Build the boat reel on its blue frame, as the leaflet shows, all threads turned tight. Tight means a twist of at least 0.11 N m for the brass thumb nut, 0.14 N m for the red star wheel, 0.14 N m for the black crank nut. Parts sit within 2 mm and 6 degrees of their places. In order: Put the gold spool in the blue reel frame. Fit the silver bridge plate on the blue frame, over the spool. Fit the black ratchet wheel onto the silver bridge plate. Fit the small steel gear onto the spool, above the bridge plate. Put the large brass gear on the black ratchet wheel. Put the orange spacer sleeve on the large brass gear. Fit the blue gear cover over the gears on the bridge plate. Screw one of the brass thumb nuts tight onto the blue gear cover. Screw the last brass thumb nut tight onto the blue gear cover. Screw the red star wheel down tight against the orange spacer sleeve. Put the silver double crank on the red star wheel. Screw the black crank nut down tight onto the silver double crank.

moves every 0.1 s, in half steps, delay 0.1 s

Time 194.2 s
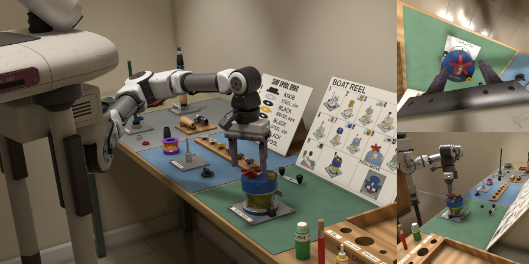C519 R523656631499600499414500551072e454612687

R518484519491462503500
R523494521492460503500
R524500523492458503500
R524502523492458501500
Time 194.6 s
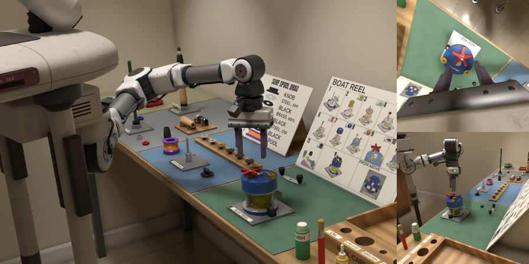C519 R526651634498600493405500530045e453610686

R524506525489460500500
R526508524489460500500
R526508524491460499500
R525508523491460499500
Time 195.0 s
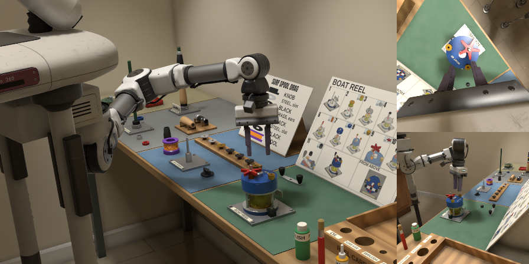C519 R531652639500599486400500502038e452611687

R525510523491460499500
R525512523490460497500
R526512524492460496500
R525512523492460496500
